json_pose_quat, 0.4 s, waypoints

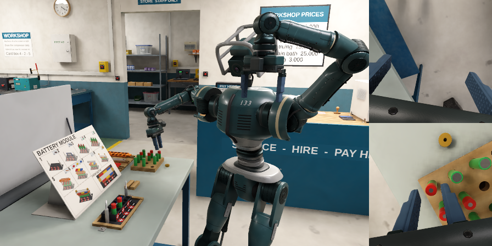R 132 -516 93, -9 23 -97, 94 34 -1, 31. L 330 255 494, 0 0 -100, 0 100 0, 110. Base. Camera 1078 711 610, -67 -71 -23, -73 68 1
{"right": {"position": [0.132, -0.516, 0.093], "rotation": [0.106, -0.571, -0.811, -0.070], "gripper": 0.031}, "left": {"position": [0.330, 0.255, 0.494], "rotation": [0.000, 0.000, 1.000, 0.000], "gripper": 0.110}, "base": [0.000, 0.000, 0.000]}

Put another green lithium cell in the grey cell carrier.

{"right": {"position": [0.132, -0.517, 0.065]}}
